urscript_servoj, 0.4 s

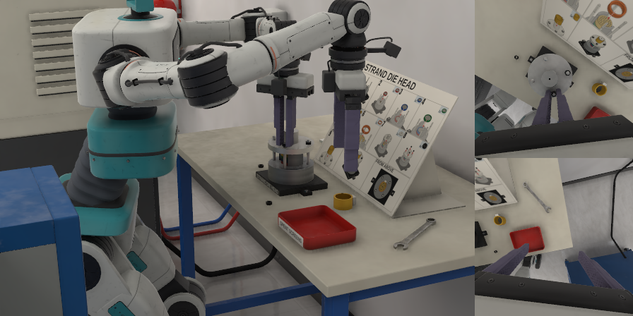R joints 109 57 -92 90 -80 104 -146, 479 -345 225, 0 0 -100, 0 -100 0, 128. L joints 89 23 -83 107 92 -97 145, 395 50 126, 0 0 -100, 87 -49 0, 14. Torso joints 286. Base. Camera 255 -1767 706, 1 95 -32, 100 -2 -2
servoj([1.8966, 0.9939, -1.6055, 1.5631, -1.3918, 1.8092, -2.5533]) # right
rq_move(0) # right
servoj([1.5605, 0.3983, -1.4501, 1.8596, 1.5978, -1.6879, 2.5261]) # left
rq_move(227) # left
set_torso([0.286])
set_base([0.000, 0.000, 0.0000])

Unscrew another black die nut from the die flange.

servoj([1.8943, 0.9951, -1.6063, 1.5652, -1.3930, 1.8060, -2.5529]) # right
servoj([1.5584, 0.4005, -1.4525, 1.8611, 1.5954, -1.6833, 2.9330]) # left
rq_move(255) # left
set_torso([0.287])
